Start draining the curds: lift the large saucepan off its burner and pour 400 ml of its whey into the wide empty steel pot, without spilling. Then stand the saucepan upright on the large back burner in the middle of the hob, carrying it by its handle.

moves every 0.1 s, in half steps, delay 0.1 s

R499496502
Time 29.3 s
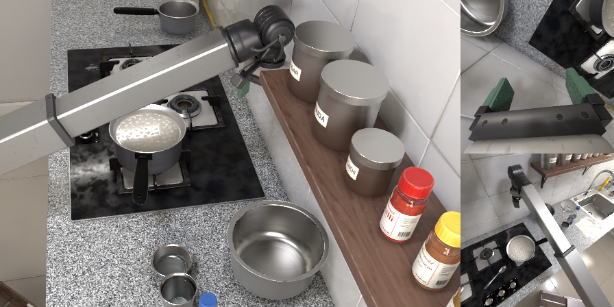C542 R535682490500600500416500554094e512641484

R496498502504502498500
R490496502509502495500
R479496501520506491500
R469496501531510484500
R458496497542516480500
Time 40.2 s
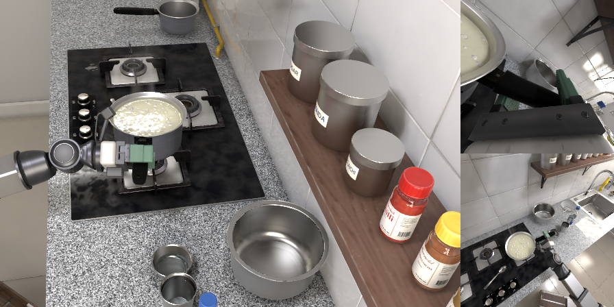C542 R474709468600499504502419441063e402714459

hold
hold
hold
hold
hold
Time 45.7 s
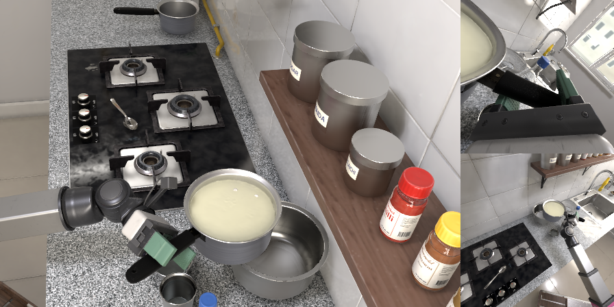C542 R494700391569500428452425454063e435705425

hold
hold
hold
hold
hold
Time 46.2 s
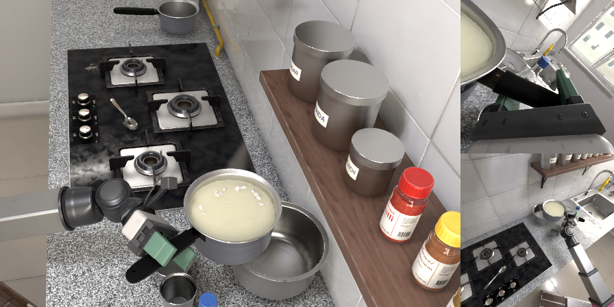C542 R494700391569500428452425454063e435705425

R499490502515500484500
R502488504513500487500
R505484507512500494500
R508480506510500500500
R511472506509500505500
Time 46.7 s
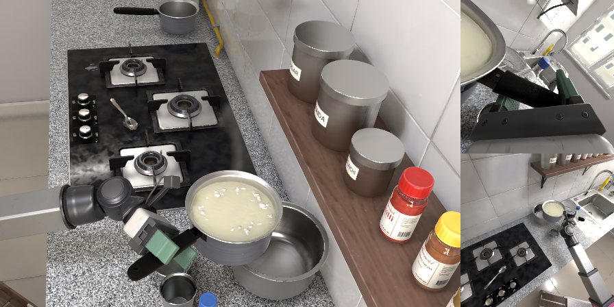C542 R495699392569502428458420457063e436703425

R513468506509500505500
R513464506510500503500
R512464504512500502500
R509466505511502499500
R506468505513502497500
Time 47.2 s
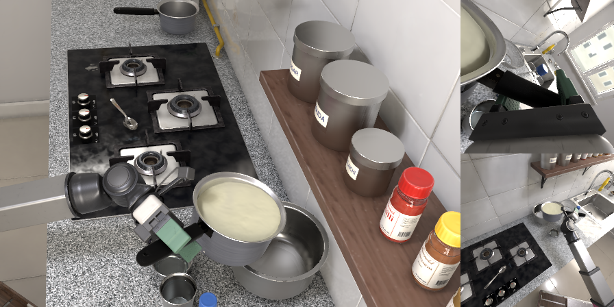C542 R498694392568511428473412461063e440694426

R506476505513500493500
R503480503515500491500
R503482503513500490500
R502480504513500490500
R502480504513500490500
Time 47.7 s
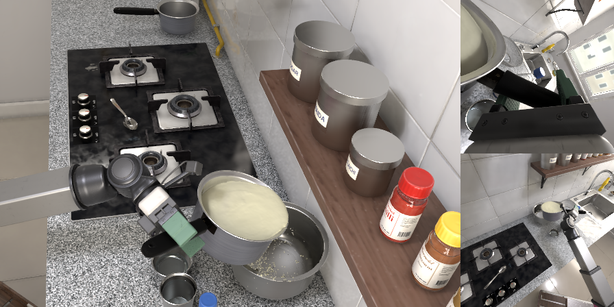C542 R500691393567514427479410463063e443690427

R502480504514500488500
R502482504515500491500
R502482504513500490500
R502482504513500490500
R503482503513500490500
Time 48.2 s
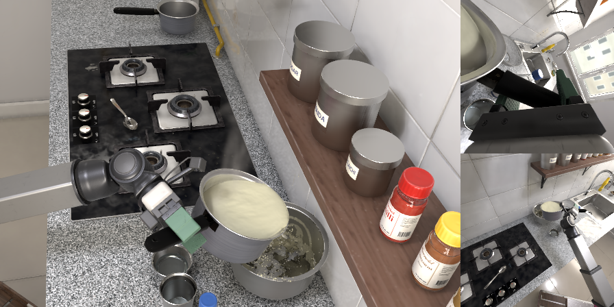C542 R501689393567516427482409464063e444687427

R502482504513500493500
R503482503513500493500
R502482504512500492500
R502482504512500492500
R502482504512500492500
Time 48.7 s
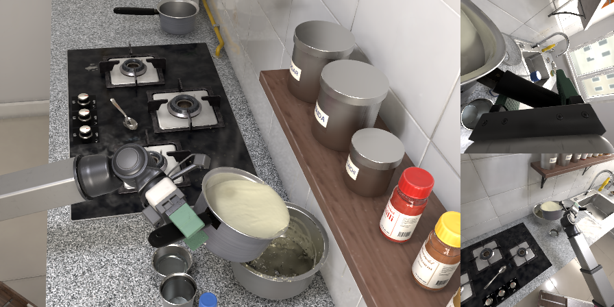C542 R502687393566518427487407465063e445685428

R503482503513500493500
R503482503513502493500
R502484504512500492500
R497490503513500487500
R492498501514500483500
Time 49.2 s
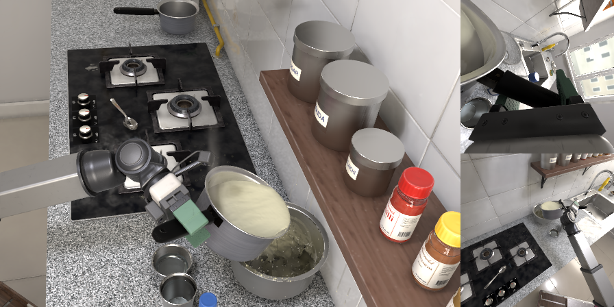C542 R502685393565520427490407465063e447682428

R487510500516500474500
R480522499519500467500
R476532498521500461500
R474538497521500458500
R475538496519500457500
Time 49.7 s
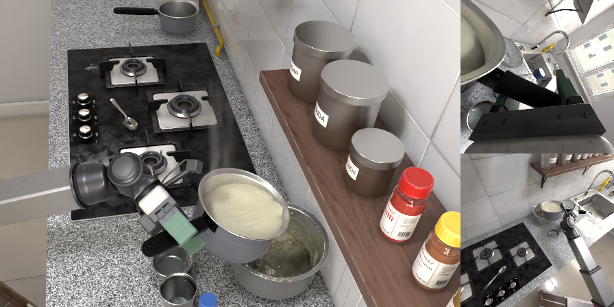C542 R498693392568511427471413461063e441694427

R477538497521498458500
R478528498520498462500
R483520499519500464500
R487510500517500470500
R492504501517500475500
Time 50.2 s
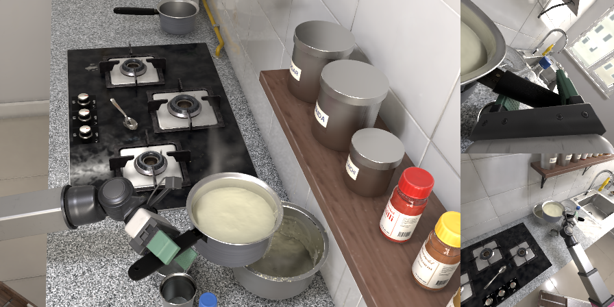C542 R494702392569499428453423456063e436706426

R494496501515500481500
R497492500
hold
hold
hold
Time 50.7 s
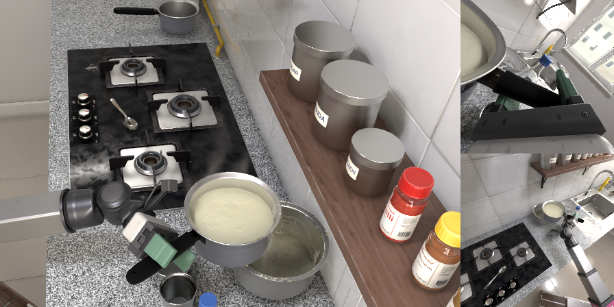C542 R494702391569498428452424456063e435707425

hold
hold
hold
hold
hold
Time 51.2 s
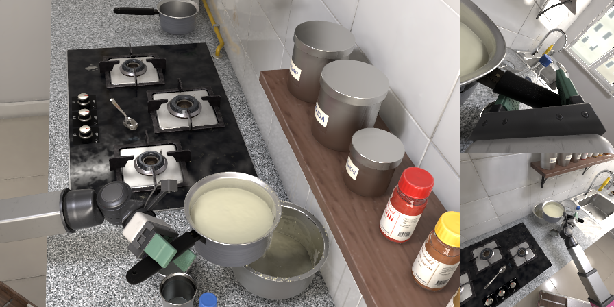C542 R494702391569498428452424456063e435707425

hold
hold
hold
hold
hold
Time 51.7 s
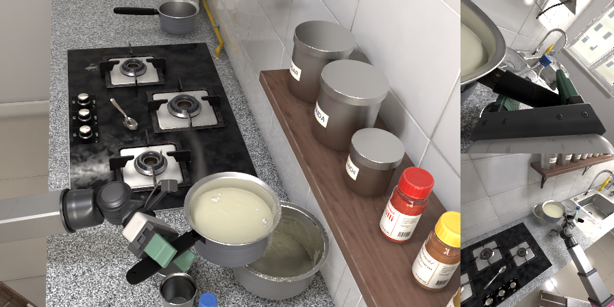C542 R494702391569498428452424456063e435707425

hold
hold
hold
hold
hold
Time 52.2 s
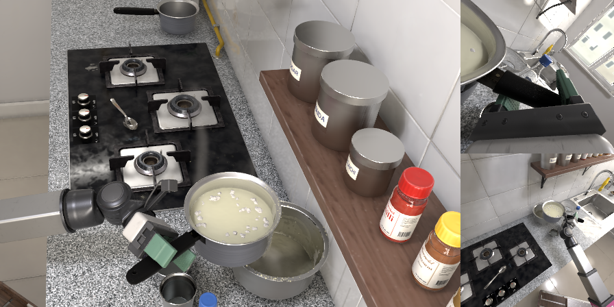C542 R494702391569498428452424456063e435707425

hold
hold
hold
hold
hold
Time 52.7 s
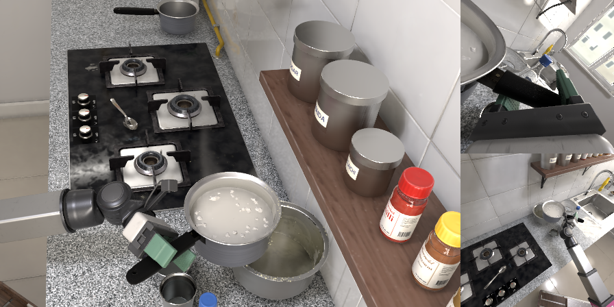C542 R494702391569498428452424456063e435707425

hold
hold
hold
hold
hold
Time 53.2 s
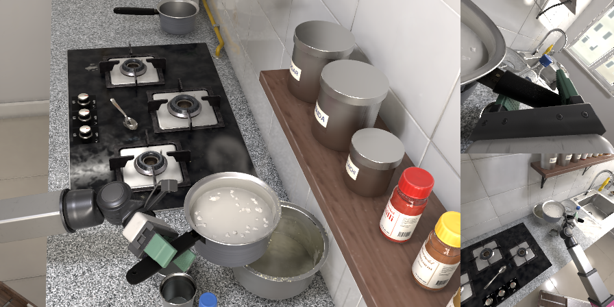C542 R494702391569498428452424456063e435707425

hold
hold
hold
hold
hold
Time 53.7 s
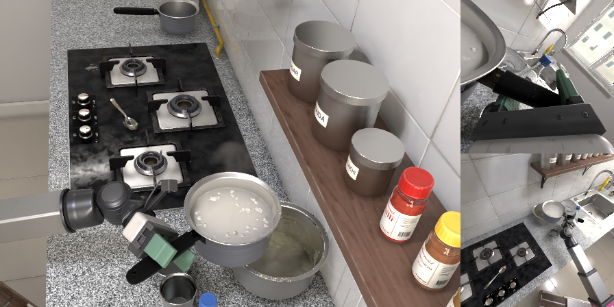C542 R494702391569498428452424456063e435707425

hold
hold
hold
hold
hold
